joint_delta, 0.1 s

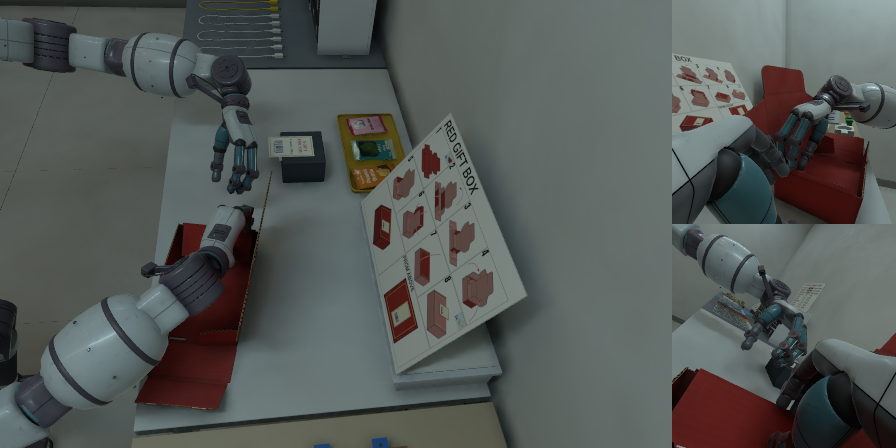R joints 50 22 -32 93 74 -53 -44, 735 42 85, 19 45 -88, 34 81 48, 29, tips 21 33 153, 29 82 154, 6 82 153. L joints 62 43 -41 78 117 -69 -40, 716 184 117, -32 -56 -77, -56 76 -32, 56, tips 21 -19 153, 30 -96 155, 5 -96 155. Torso joints 491. Base. Camera 800 -627 953, 14 62 -77, 99 -13 8

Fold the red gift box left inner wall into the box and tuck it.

R502500496492495496501497t500500500i500483495m500511504 L467503510501525565589500t500500500m500499500 B500500500
